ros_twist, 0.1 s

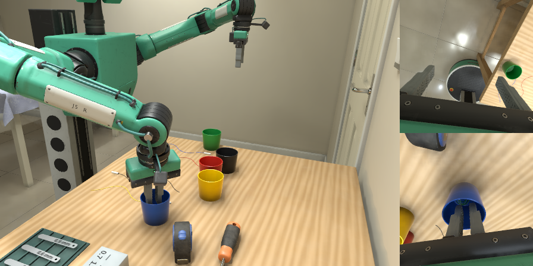R 468 -531 55, -10 18 -98, -78 -62 -3, 12. L 593 140 287, 0 0 -100, 0 -100 0, 110. Camera 698 -1109 467, -19 91 -36, 98 21 2

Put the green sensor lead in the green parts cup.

right_twist: {linear: {x: -0.008, y: 0.008, z: -0.088}, angular: {x: 0.00, y: 0.00, z: 0.00}}
right_gripper: {position: 0.012}
left_twist: {linear: {x: 0.000, y: 0.000, z: 0.000}, angular: {x: 0.00, y: 0.00, z: 0.00}}
left_gripper: {position: 0.110}
